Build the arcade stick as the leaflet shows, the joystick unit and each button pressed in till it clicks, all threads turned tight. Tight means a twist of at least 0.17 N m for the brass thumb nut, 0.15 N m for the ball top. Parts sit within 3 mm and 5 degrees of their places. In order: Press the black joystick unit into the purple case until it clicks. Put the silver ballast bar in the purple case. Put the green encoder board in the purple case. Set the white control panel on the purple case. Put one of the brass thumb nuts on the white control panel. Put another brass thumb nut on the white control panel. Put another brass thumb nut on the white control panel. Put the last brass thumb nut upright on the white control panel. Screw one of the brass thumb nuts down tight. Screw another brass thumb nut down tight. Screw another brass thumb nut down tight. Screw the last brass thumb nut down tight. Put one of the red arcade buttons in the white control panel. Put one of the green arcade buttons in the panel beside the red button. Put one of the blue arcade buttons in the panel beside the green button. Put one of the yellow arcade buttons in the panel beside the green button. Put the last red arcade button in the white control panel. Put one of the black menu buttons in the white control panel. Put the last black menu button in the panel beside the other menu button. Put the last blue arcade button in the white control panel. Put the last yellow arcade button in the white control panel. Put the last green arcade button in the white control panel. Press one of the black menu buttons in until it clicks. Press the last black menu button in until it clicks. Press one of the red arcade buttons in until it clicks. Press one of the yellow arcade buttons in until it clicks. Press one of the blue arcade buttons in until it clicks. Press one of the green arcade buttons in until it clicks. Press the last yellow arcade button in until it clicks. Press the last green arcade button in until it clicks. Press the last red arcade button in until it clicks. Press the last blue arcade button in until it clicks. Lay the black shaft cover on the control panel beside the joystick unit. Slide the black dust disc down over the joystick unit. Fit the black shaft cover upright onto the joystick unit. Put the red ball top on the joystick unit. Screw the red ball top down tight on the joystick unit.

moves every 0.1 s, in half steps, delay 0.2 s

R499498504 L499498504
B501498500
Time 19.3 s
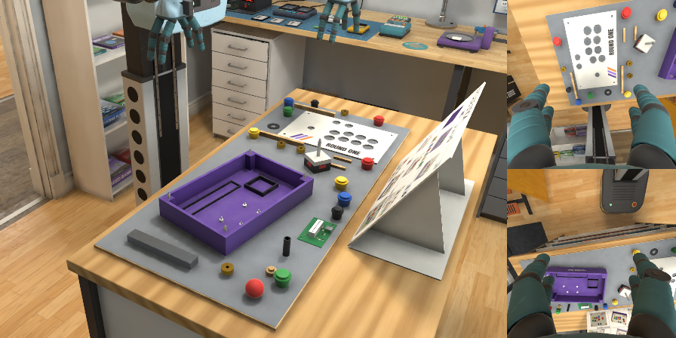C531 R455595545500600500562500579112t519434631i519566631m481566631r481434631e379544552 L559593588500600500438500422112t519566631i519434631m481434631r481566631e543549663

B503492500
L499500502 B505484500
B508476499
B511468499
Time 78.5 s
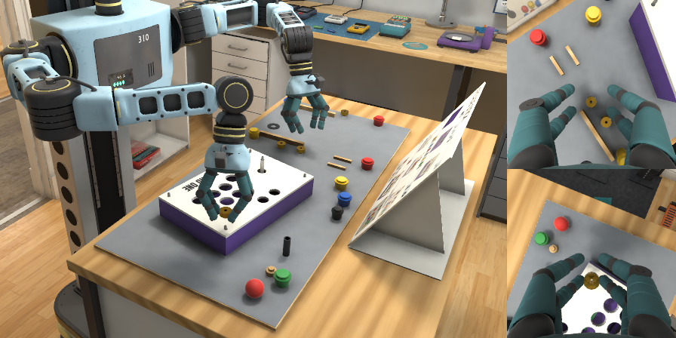C531 R488640445495594466401500513018t519483631i519517631m481518631r481482631e415591450 L538645549515594469411500455043t518529631i519470631m481470631r481530631e511591640

Rm500494498 L498516501i500501500r500499500
L497514499
Rr500507498 L497514499
L498512501t500501500
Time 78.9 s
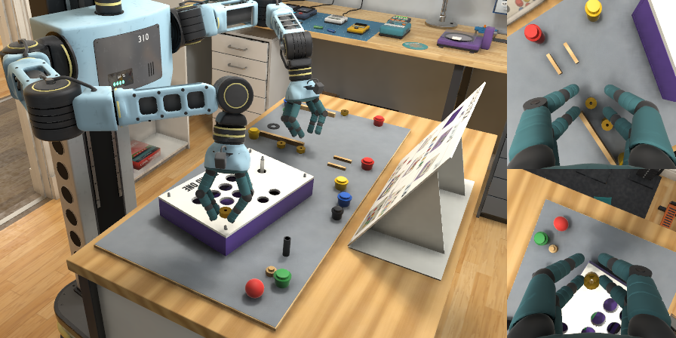C531 R488640445495594466401499513018t519483631i519517631m481518631r481482631e415591450 L538649549515594469411500455036t518526631i519474631m481474631r481526631e511592640

Rm500493498 L498510501
L498510501
L498508501
Rr500507497 L496506501
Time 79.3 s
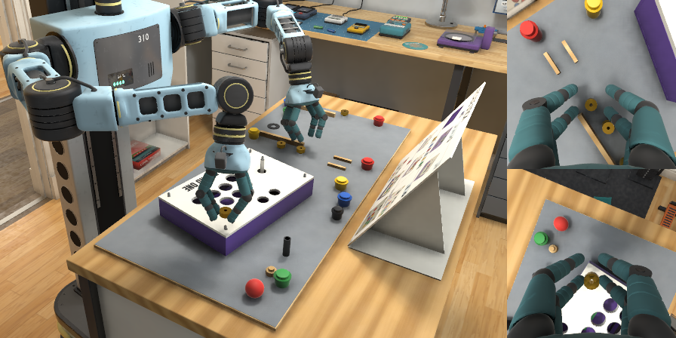C531 R488640445495594466401499513018t519483631i519517631m481518631r481482631e415591450 L538651549515594469411500455038t518527631i519473631m481473631r481527631e511592640

L496504501
hold
Rr500507498
R498500501m500492498r500508498 L497498499
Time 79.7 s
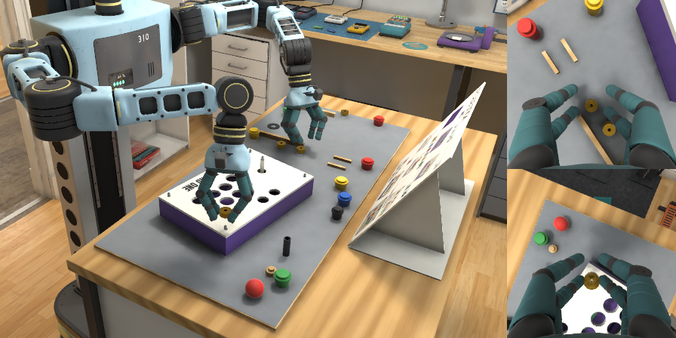C531 R488640445495594466401499513018t519483631i519517631m481518631r481482631e415591450 L538652549515594469411500455038t518527631i519473631m481473631r481527631e511592640

hold
hold
hold
R496514499501500497500 L498524501
R496526499m500492497 L497546499
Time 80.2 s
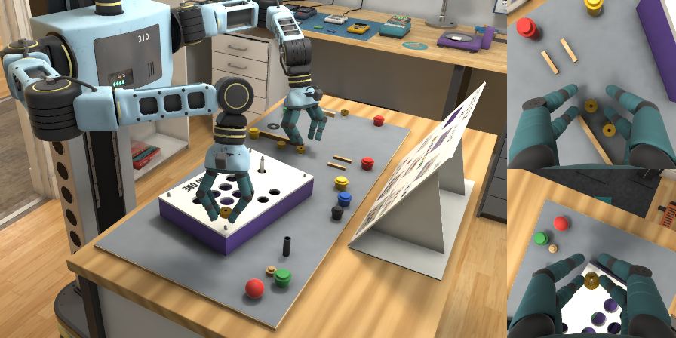C531 R488640445495594466401499513018t519483631i519517631m481518631r481482631e415591451 L538652549515594469411500455038t518527631i519473631m481473631r481527631e511592640

R497528499 L497548499
R498520501 L497532499t500495500i500505500m500505500r500495500
R498514501m500492497 L498516501
R496510501r500509497 Lt500495500i500505500m500505500r500495500
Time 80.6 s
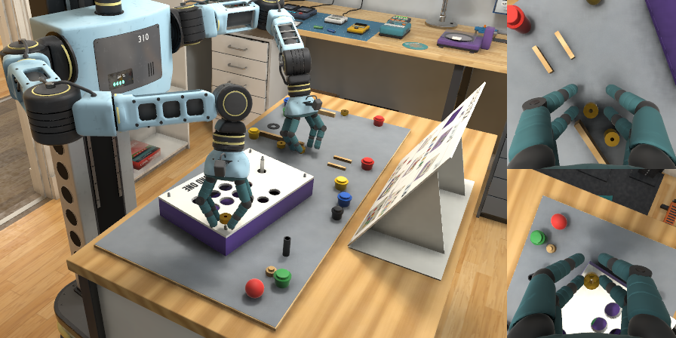C531 R488644445496594466401500513018t519483631i519517631m481517631r481482631e415593450 L538660548515594469411500455037t518527631i519474631m481473631r481526631e512594639

R496508501 L498502501t500494500i500505500m500505500r500495500
R496506501t500494500i500506500m500498498r500503498 Lt500495500i500505500m500505500r500495500
R498504501t500492500i500509500m500502498r500499498 Lt500499500i500502500m500502500r500498500
Ri500508500m500503498r500497498 Lt500491497i500514495m500514495r500486495
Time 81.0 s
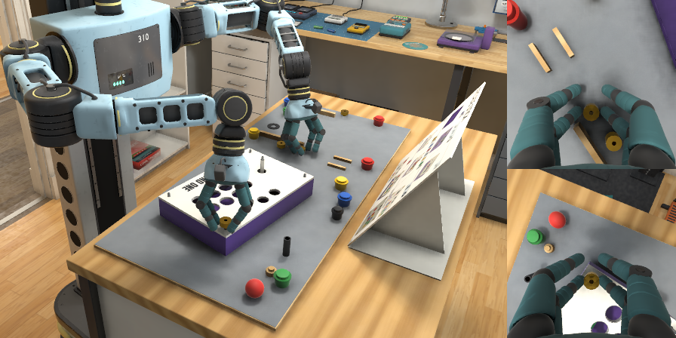C531 R488646445496594466401500513019t519482631i519518631m481518631r481482631e415594450 L538661549515594469411500455023t518519631i519480631m481479631r481520631e512594639

R498500501t500496500m500504499r500496499 Lt500482493i500527488m500527488r500473488
Rm500504500r500495500 Lt500478489i500532482m500533482r500467482
Rm500504501r500495501 Lt500505502i500493503m500501501r500500501
Rm500504502 Lm500500501
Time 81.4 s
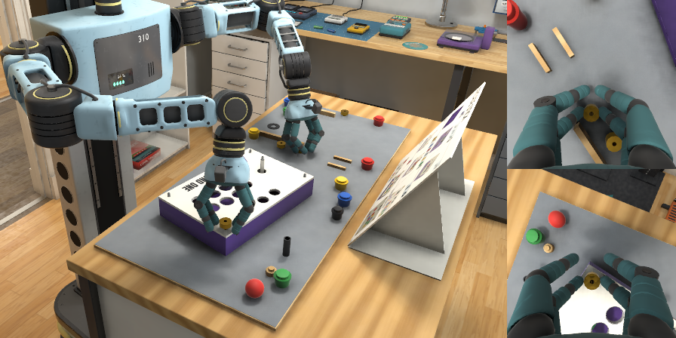C531 R489646445496594466401500513034t519475631i519525631m481522629r481479630e415594450 L538661549515594469411500455000t518507627i519497625m481483630r481516630e512594639

Rr500497501 Lt500510504i500486506
Rm500502501 Lt500505502m500502500
R496490499 L497490497
R496476499 L497476491m500503499
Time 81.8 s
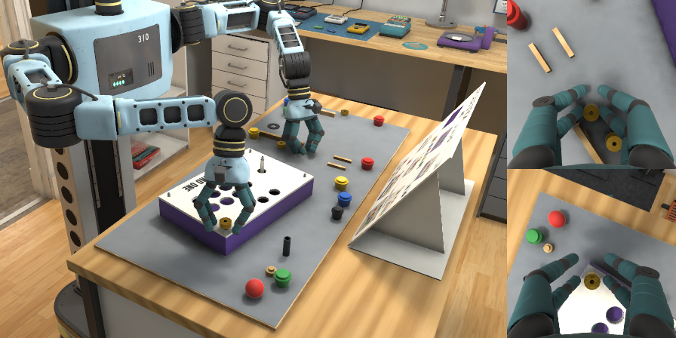C531 R489646445496594466401500513034t519475631i519525631m481525631r481475631e415594450 L538661549515594469411500455017t518517631i519484631m481481632r481518632e512594639

R497458499 L494460472
R497440499 L493452445m500504499r500497499
R497436499 L492448420e537468425
R497442499 L493448403e539462407
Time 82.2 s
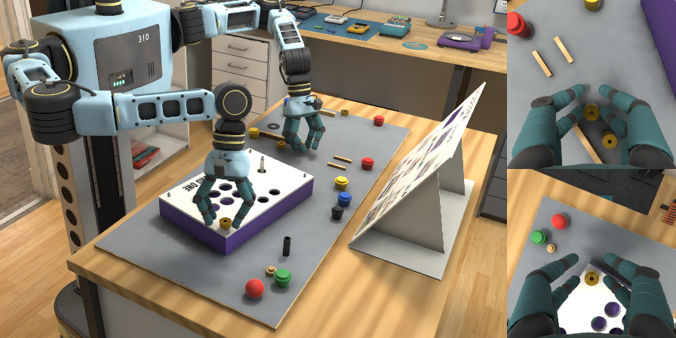C531 R488640445496594466401500513034t519475631i519526631m481526631r481475631e415592450 L537655544515594469411500455019t518518631i519483631m481482632r481519632e514592636

R496458499 L492448395m500504499
L490452391499500498500r500496499
R496490501 L490454389
L489458387
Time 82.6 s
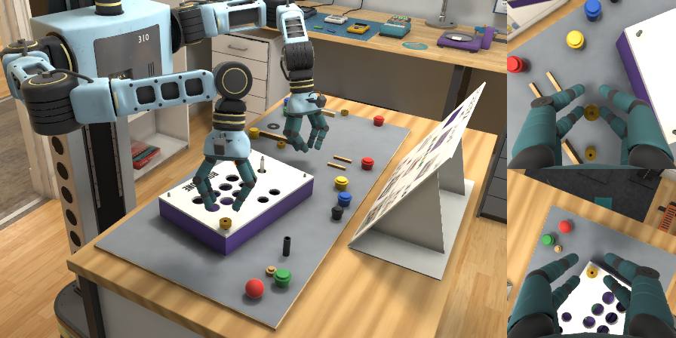C531 R488632445496594466401500513034t519475631i519526631m481526631r481475631e415588451 L537647526515594470411500455019t518518631i519483631m481482632r481519632e520586618

L490462389m500505499
L490468395m500505498r500495498
L491478410
L492492431
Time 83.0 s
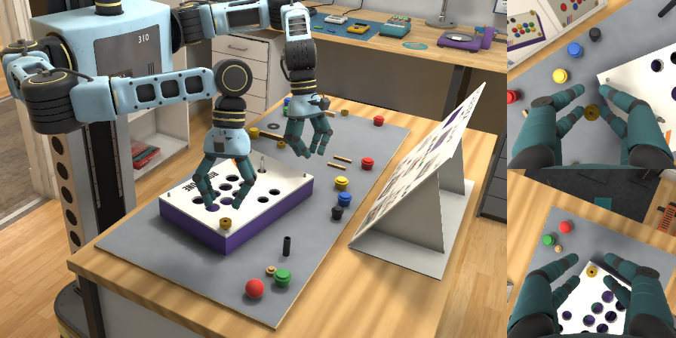C531 R488632445496594466401500513034t519475631i519526631m481526631r481475631e415588451 L535640506515594470411500455019t518518631i519483631m481482632r481519632e522582599

L495502457r500494498
L499504479
hold
Lm500506498
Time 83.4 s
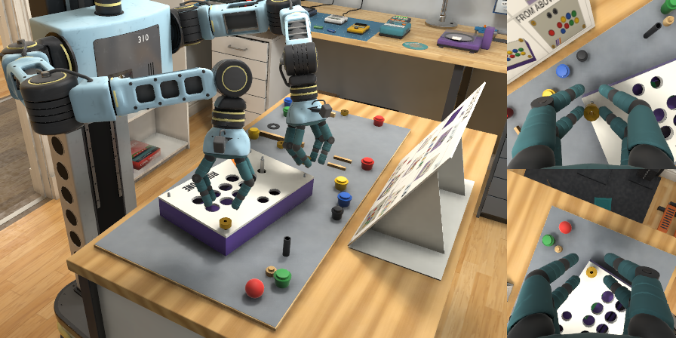C531 R488632445496594466401500513034t519475631i519526631m481526631r481475631e415588451 L534639496515594470411500455019t518518631i519483631m481482631r481518631e521582589

hold
Lr500494498
hold
Lr500493498
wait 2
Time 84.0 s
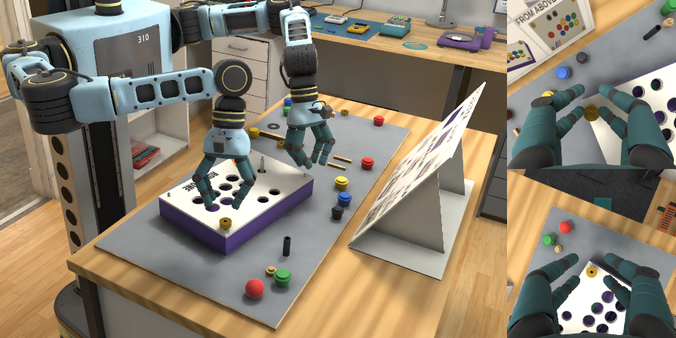C531 R488632445496594466401500513034t519475631i519526631m481526631r481475631e415588451 L535639495516594469411500455019t518518631i519483631m481482631r481518631e521582589

Lm500507498
hold
Lr500493498
hold
Lr500492498
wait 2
Lm500508498
hold
L497498503
hold
Lr500492498
Lm500509498
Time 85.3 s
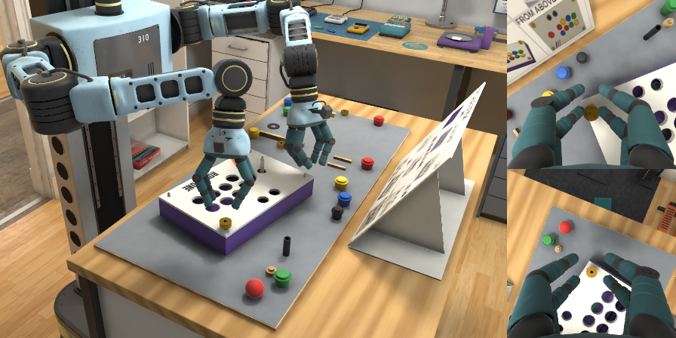C531 R488632445496594466401500513034t519475631i519526631m481526631r481475631e415588451 L535639496516594469411500455019t518518631i519483631m481482631r481518631e521582589

hold
hold
L498514501503500501500m500509497
L499526498r500491497
L499528498503500501500
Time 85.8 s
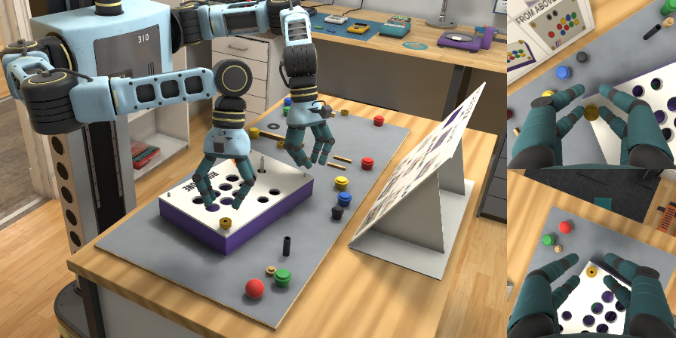C531 R488632445496594466401500513034t519475631i519526631m481526631r481475631e415588451 L535639496516594469411500455019t518518631i519483631m481482632r481518632e521582589

L500522500
L499514503
L497510503m500509496e499496496
L497506503e499496496
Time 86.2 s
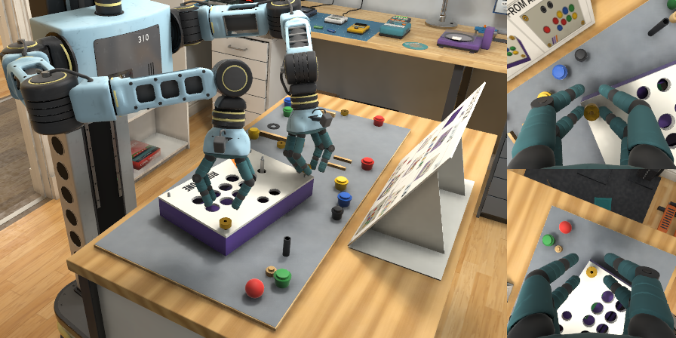C531 R488632445496594466401500513034t519475631i519526631m481526631r481475631e415588451 L535644495515594471411500455019t518518631i519483631m481483632r481518632e521584588

L498504501t500505500i500494500m500503497r500496497
L498504501t500508500i500492500m500499497r500500497
Li500492500m500497498r500502498
Lm500497498r500503498
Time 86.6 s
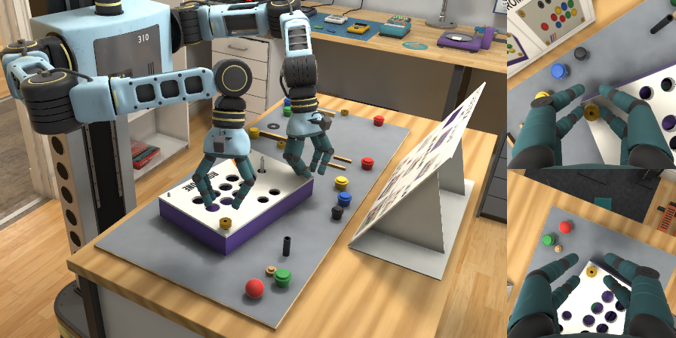C531 R488632445496594466401500513034t519475631i519526631m481526631r481475631e415588451 L535646495515594470411500455023t518520631i519481631m481482631r481518631e521584588

Lm500496499r500504499
Lm500495501r500505501
Lm500496502r500505502
Lm500497502
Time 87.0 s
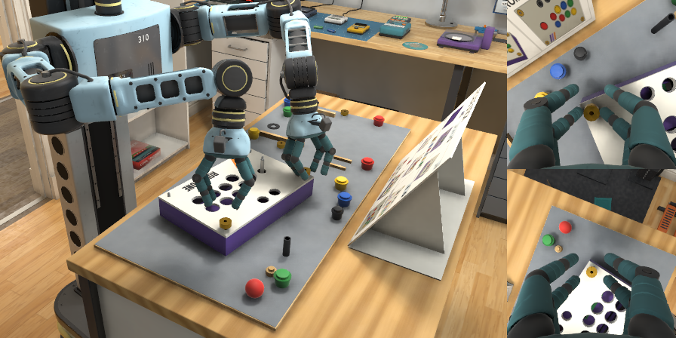C531 R488632445496594466401500513034t519475631i519526631m481526631r481475631e415588451 L535646495515594470411500455035t518525631i519474631m481478629r481521629e521584588

hold
Lm500499501
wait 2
L496484508500502500500
L494470519502506499500
L487470552503518501500
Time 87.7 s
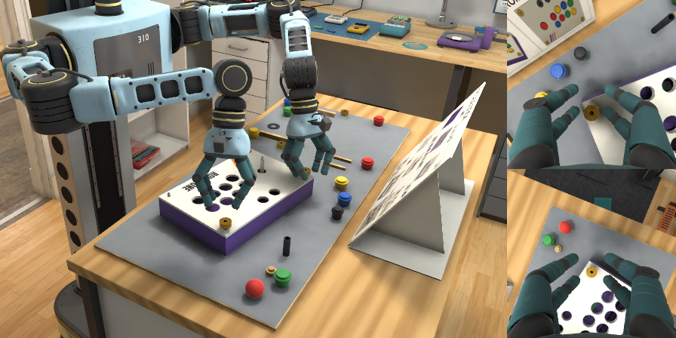C531 R488632445496594466401500513034t519475631i519526631m481526631r481475631e415588451 L535646495515594471411500455035t518526631i519474631m481474631r481525631e521584588

L480482586504532501500
L475496613505548502500
L473504625505558502500t500502500i500499500m500499500r500502500
L471512627503566503500
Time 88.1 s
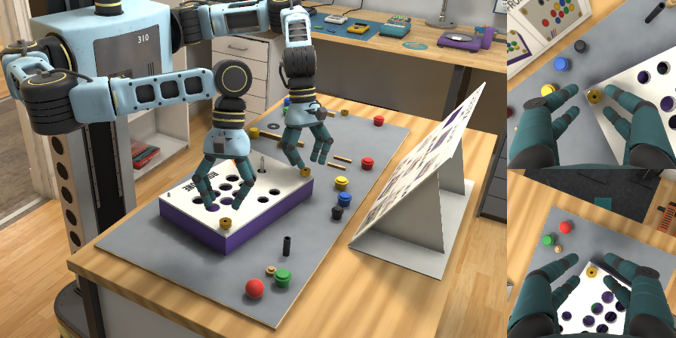C531 R488632444496594466401500513034t519475631i519526631m481526631r481475631e415588451 L532642506511595470405501468035t518526631i519474631m481474631r481525631e522583602

L471516627501570504500t500501500
L471520627501572504500m500499500
L471522625499570504500
L469526622497562503500
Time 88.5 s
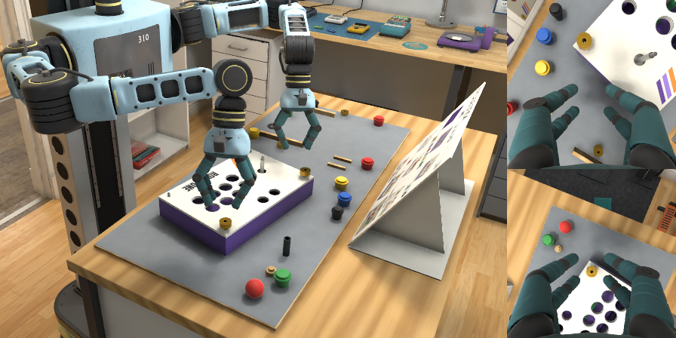C531 R488632445496594466401500513034t519475631i519526631m481526631r481475631e415588451 L527644528498595469400501508038t518527631i519473631m481474631r481527631e519588624

L472528612497552503500
L477530589497538503500
L483530564499524503500
L489522534501512502500
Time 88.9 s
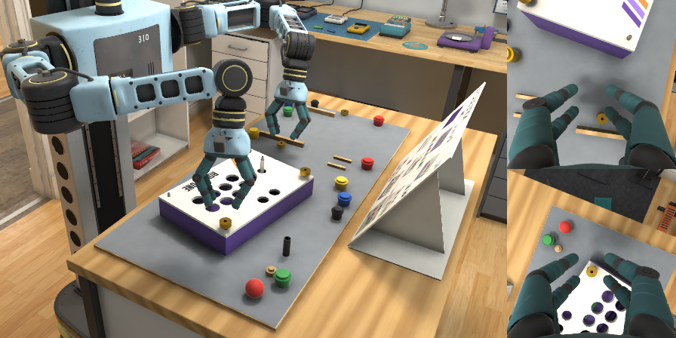C531 R488632445496594466401500513034t519475631i519526631m481526631r481475631e415588451 L523648549486594470410501543037t518527631i519473631m481473631r481527631e510593642

L495512515
hold
hold
hold
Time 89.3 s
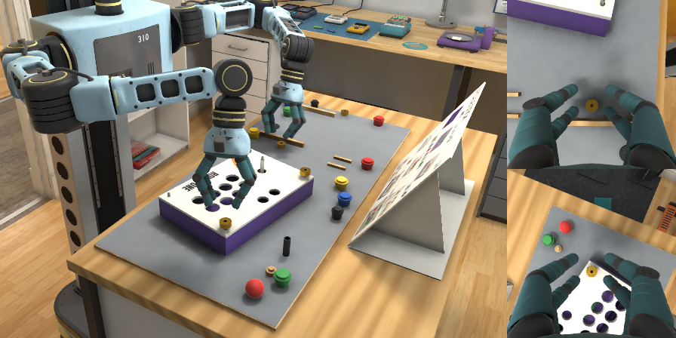C531 R488632445496594466401500513034t519475631i519526631m481526631r481475631e415588451 L521652556483594470413500550037t518527631i519473631m481473631r481527631e508595645

L496524499
L496546499497500499500
L496548499
L496532501
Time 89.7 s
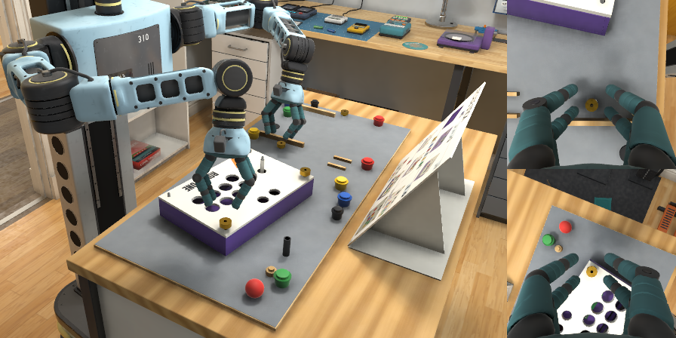C531 R488632445496594466401500513034t519475631i519526631m481526631r481475631e415588451 L521655555483594471413500550037t518527631i519473631m481473631r481527631e508595645

L496516501
hold
hold
Lt500494500i500505500m500505500r500494500
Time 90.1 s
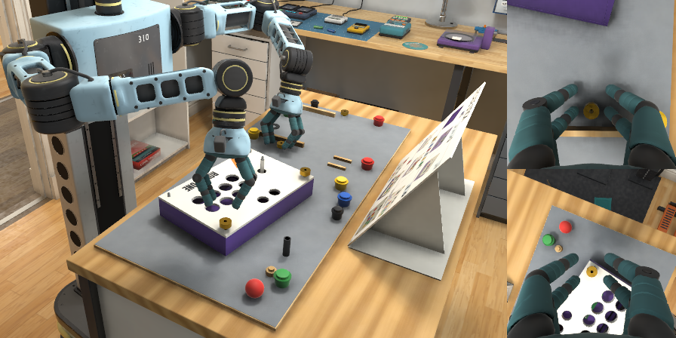C531 R488632445496594466401500513034t519475631i519526631m481526631r481475631e415588451 L521661556483594470413500550037t518527631i519473631m481473631r481527631e508596645

Lr500490500
Li500506500m500505500r500493500
L497500499t500494500i500506500m500505500r500495500
Li500505500m500505500r500497500
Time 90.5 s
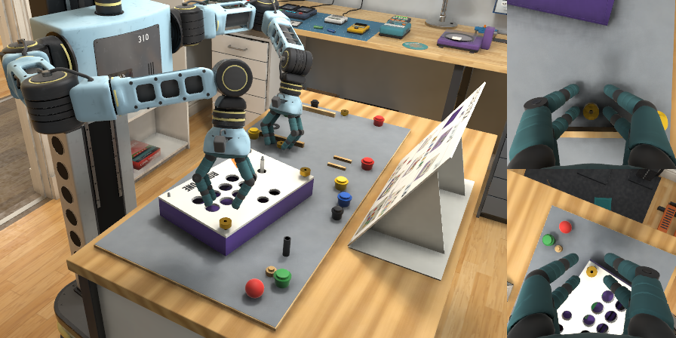C531 R488632445496594466401500513034t519475631i519526631m481526631r481475631e415588451 L521661556483594470413500550029t518522631i519477631m481477631r481522631e508596645

Lt500496499i500505499m500505499r500495499
Lt500487495i500519493m500519493r500480493
L498498501t500499500i500501500m500503500r500498500
Lt500502501
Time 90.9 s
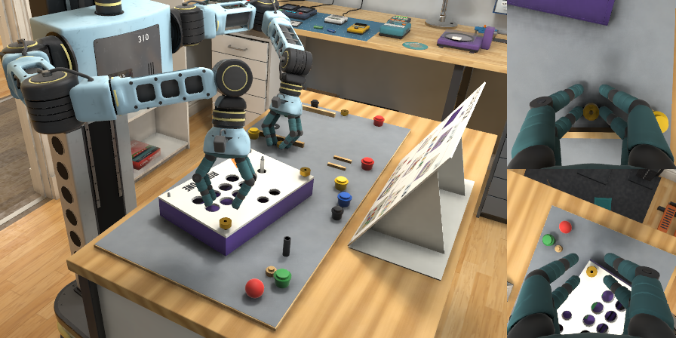C531 R488632445496594466401500513034t519475631i519526631m481526631r481475631e415588451 L521661555483594470413500550018t518517631i519483631m481481631r481518631e508596644

hold
Lm500503500
Lm500504499
hold
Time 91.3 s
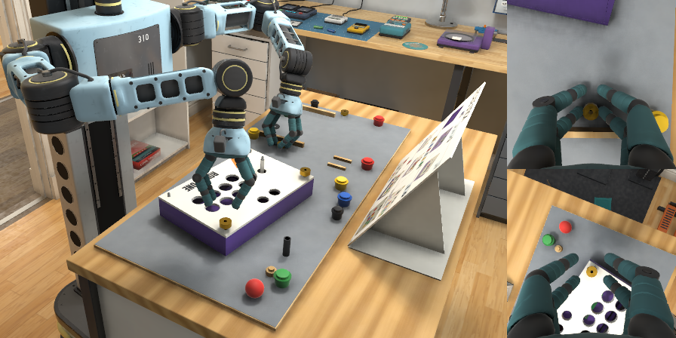C531 R488632445496594466401500513034t519475631i519526631m481526631r481475631e415588451 L521661555483594470413500550016t518516631i519484631m481481632r481518631e508596645

Lm500505499
L496496499
L494484496m500505499
L490468489r500497499
L479452471
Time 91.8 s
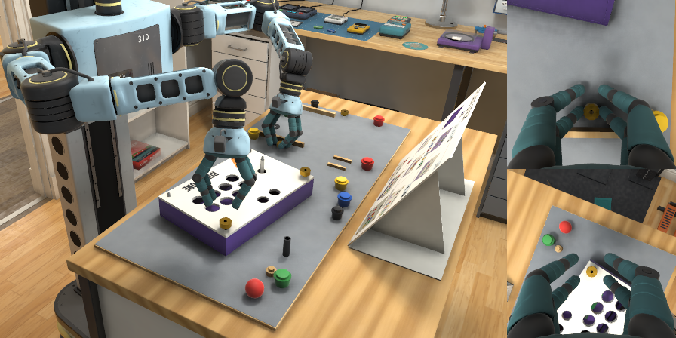C531 R488632445496594466401500513034t519475631i519526631m481526631r481475631e415588451 L521660555483594470413500550017t518517631i519483631m481482632r481519632e508596645

Re501500502 L464444453m500504498r500496499e526480465
L453440434
L445440424r500495499
L440442417
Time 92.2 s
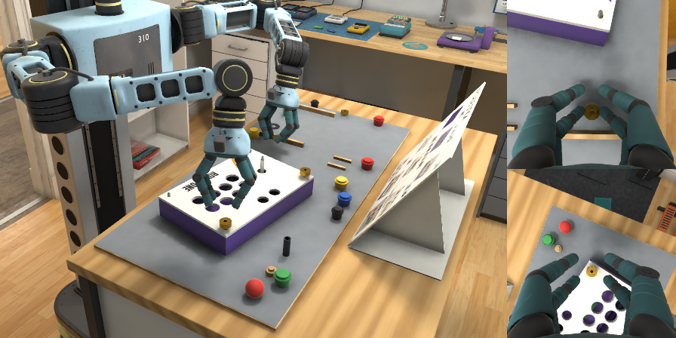C531 R488632445496594466401500513034t519475631i519526631m481526631r481475631e415588451 L516651548483594470413501550018t518517631i519483631m481483631r481519632e511593640

L440446415m500505499
L440454417r500494498
L445462424
L454478438e519478427
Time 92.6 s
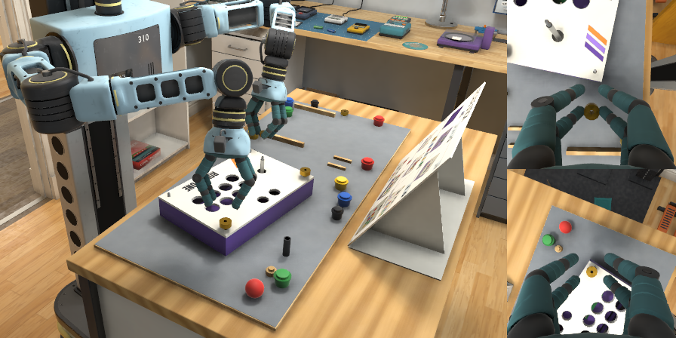C531 R488632445496594466401500513034t519475631i519526631m481526631r481475631e415588451 L505641533484594470413500550018t518517631i519483631m481482631r481519632e518588626

L467492455r500494498e511482449
L480500475
Lm500506498r500494498
hold
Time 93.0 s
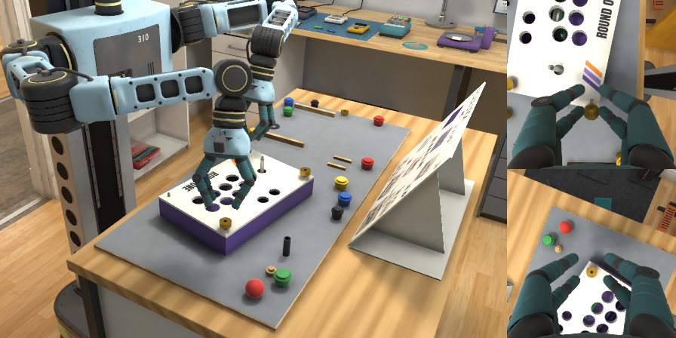C531 R488632445496594466401500513034t519475631i519526631m481526631r481475631e415588451 L499639524483594470413500550018t518517631i519483631m481482632r481518631e521584616

hold
Lr500493498
hold
Lm500507498
hold
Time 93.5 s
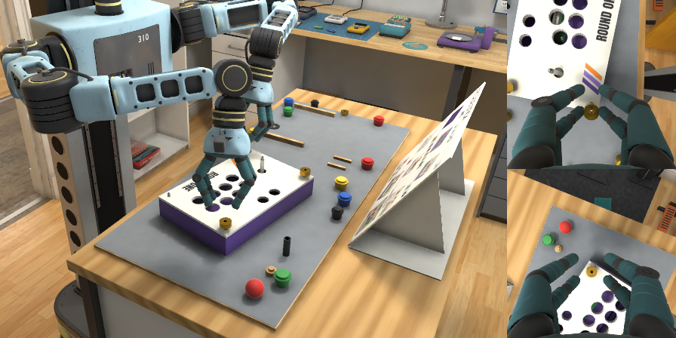C531 R488632445496594466401500513034t519475631i519526631m481526631r481475631e415588451 L499639523483594470413501550018t518517631i519483631m481482631r481518631e521584616

Lm500507497
hold
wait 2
Lm500507498r500492498
hold
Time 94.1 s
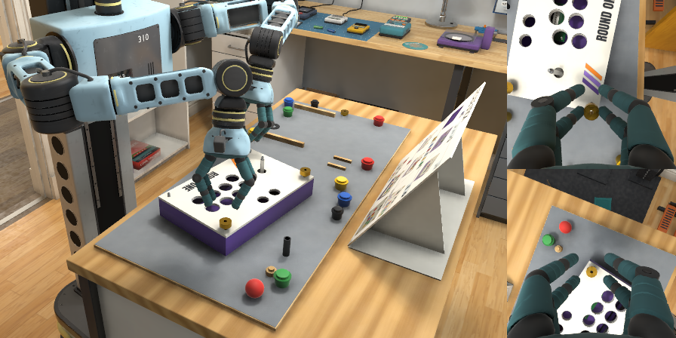C531 R488632445496594466401500513034t519475631i519526631m481526631r481475631e415588451 L499639523483594470413501550018t518517631i519483631m481482631r481518631e521584616

Lm500508498
Lr500492497
hold
L497502499
L497518499502500499500
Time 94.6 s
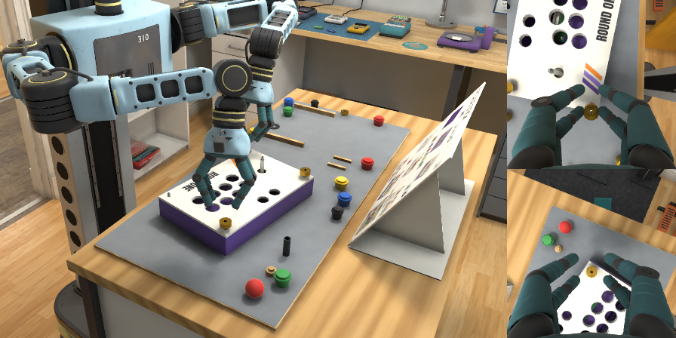C531 R488632445496594466401500513034t519475631i519526631m481526631r481475631e415588451 L499639523483594470413501550018t518517631i519483631m481482631r481517631e521584616

L496532501
L496532501503500501500m500509497
L496524501
L498514501
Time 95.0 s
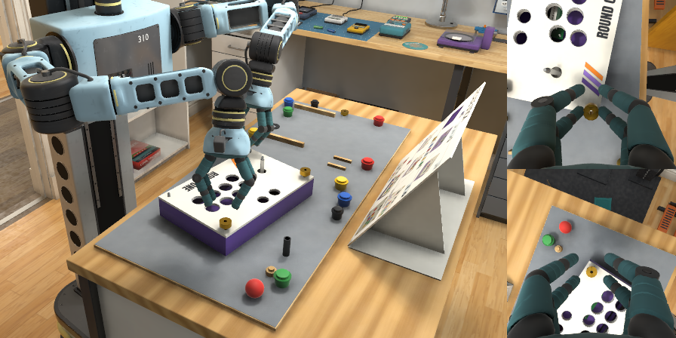C531 R488632445496594466401500513034t519475631i519526631m481526631r481475631e415588451 L499643523483594471413500550018t518517631i519483631m481482631r481517631e521586615

L499510503m500510497
L499508503
L498506501t500506500i500494500m500504498r500498498
L498504501t500509500i500491500m500499498r500502498
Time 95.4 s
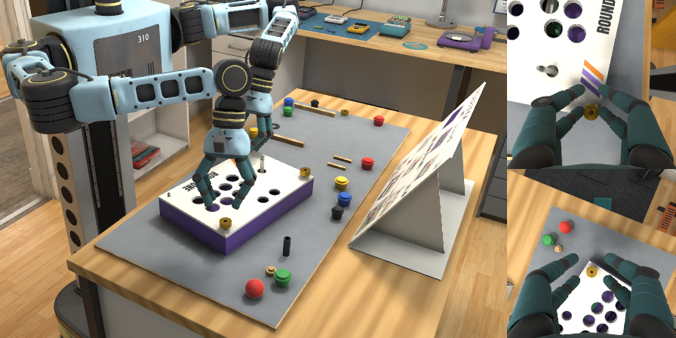C531 R488632445496594466401500513034t519475631i519526631m481526631r481475631e415588451 L499646523483594471413499550018t518517631i519483631m481482631r481517631e521587615

L496502501m500498498r500504498
L496502501m500497499r500504499
Lm500497500r500505501
Lm500496500r500505502
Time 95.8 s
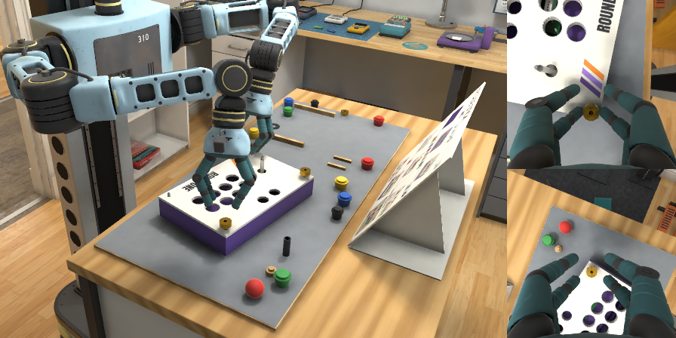C531 R488632445496594466401500513034t519475631i519526631m481526631r481475631e415588451 L499647523483594471413499550034t518525631i519475631m481480630r481520629e521587614

Lm500496501
Lm500496501
hold
hold
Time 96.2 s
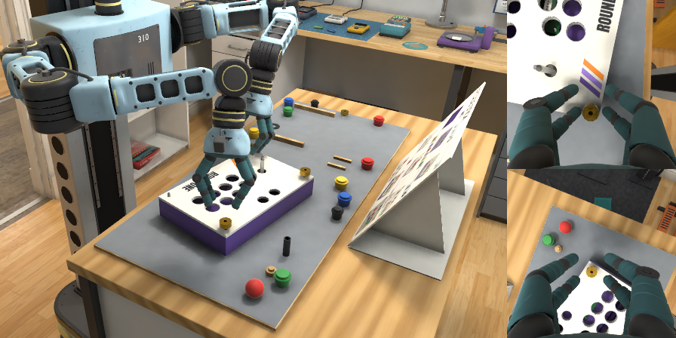C531 R488632445496594466401500513034t519475631i519526631m481526631r481475631e415588451 L499647523483594471413499550035t518526631i519474631m481475631r481525631e521587614

L502484506
L512470515502496499500
L534470541504488499500
L555480565506478498500
L573490584506470500500
